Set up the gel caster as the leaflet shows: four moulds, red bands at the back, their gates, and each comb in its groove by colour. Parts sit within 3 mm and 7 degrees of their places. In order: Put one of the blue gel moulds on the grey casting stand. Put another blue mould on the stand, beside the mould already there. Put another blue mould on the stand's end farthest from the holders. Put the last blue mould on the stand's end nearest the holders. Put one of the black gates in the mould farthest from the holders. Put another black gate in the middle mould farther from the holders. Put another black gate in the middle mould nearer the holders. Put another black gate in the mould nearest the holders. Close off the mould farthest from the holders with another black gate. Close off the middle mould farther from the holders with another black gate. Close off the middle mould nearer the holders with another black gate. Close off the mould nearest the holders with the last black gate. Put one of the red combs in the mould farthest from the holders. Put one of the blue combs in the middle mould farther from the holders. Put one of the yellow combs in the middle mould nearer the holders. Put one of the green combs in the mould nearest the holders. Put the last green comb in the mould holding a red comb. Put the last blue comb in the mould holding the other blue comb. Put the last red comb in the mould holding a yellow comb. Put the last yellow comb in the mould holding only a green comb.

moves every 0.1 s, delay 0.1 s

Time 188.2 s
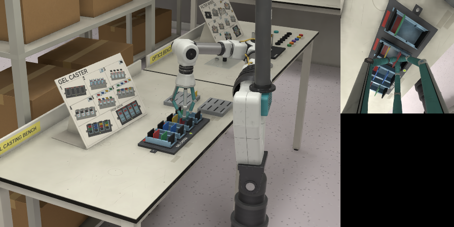C524 R515751796497600496588501453000t500493698i504503698m496503698e593692843

hold
R501500498
hold
hold
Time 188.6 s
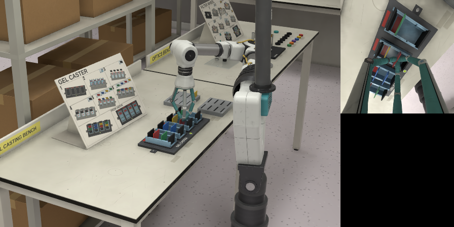C524 R515752796498600498588501453000t500493698i504503698m496503698e591693843

Rt500513495i484490492m516490492
Rt500501500i500500501m500500501
Rt500499500i501500500m499500500
Rt500499500i501500500m499500500
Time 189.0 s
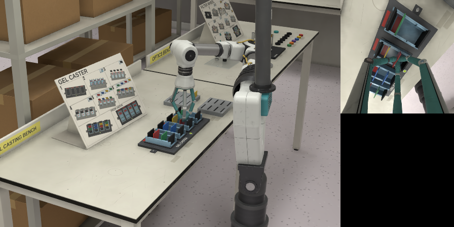C524 R515752796498600499588501453001t500492698i505504699m495505699e591693843

Rt500498499i501500499m499500499
Rt500498499i502501499m498501499
Rt500497500i503501500m497501500
Ri502501500m498501500
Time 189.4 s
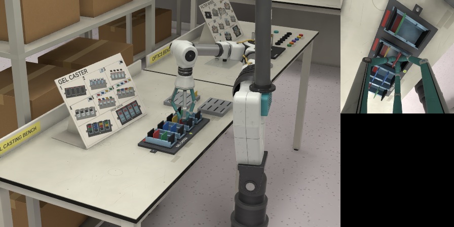C524 R515752796498600498588501453005t500489698i507505698m493505698e591693843

R500492499i504502501m496501501
R501481499t500499501m496501501
R502475506t500499501i503501501
R505477517t500499501
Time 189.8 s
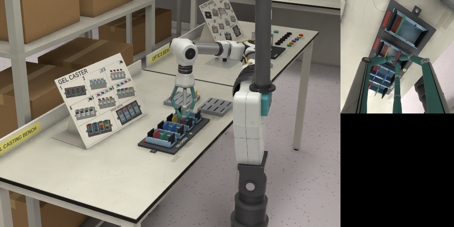C524 R515749796498600498588501453013t500487699i511507699m489507699e591693843

R508484533
R511491548501500499500
R513496558e542484492
R514498562501499499500e539487491
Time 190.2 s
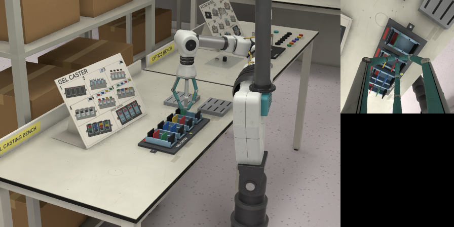C524 R518744809498600499588501453014t500486699i512507700m488507699e598689842

R515499562e535489490
R515498562e529492491
R515498562e523492492
R514498563e516495494
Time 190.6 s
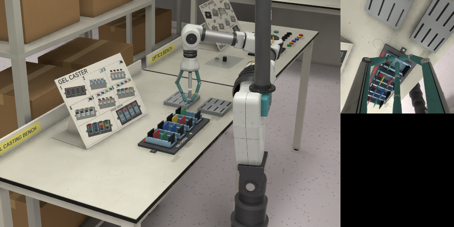C524 R523744831499600498588500453014t500486699i512507700m488507699e610685839

R514499563501499500500
R514499563
R514499562502499499500
R515499562
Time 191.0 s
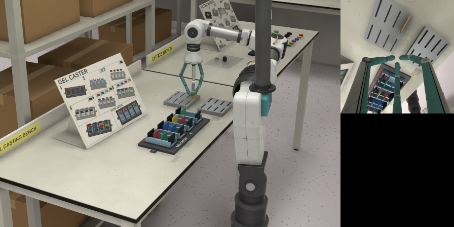C524 R527744853499600498589500454014t500486699i512507700m488507699e614684837

R513501557
R512506548
R508513533
R505519517
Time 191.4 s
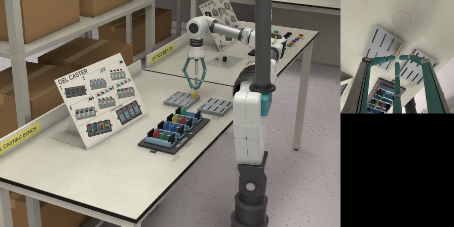C524 R532745873500600499589499454014t500486699i512507700m488507699e613684838

R502521506
R501520500
R501515498
R500508498
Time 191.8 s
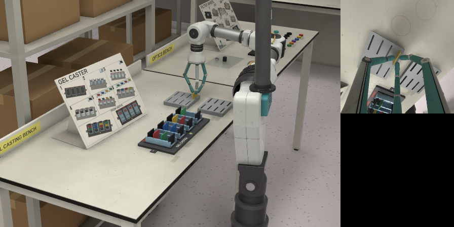C524 R532753876500600500589500454014t500486699i512507700m488507699e613684838

hold
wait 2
Rt500503500i497498500m502499500
Rt500505500i495497500m504498500
Rt500505500m504497500
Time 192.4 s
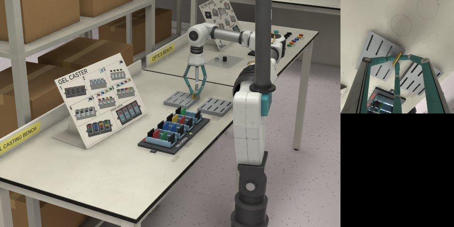C524 R532754876500600500589500454013t500487699i511507700m489507699e613684838

Rt500505500i495497500m504497500
Rt500501500i495497500m504497500
Ri499499500m505497500
Rt500503499i498498499m502499499
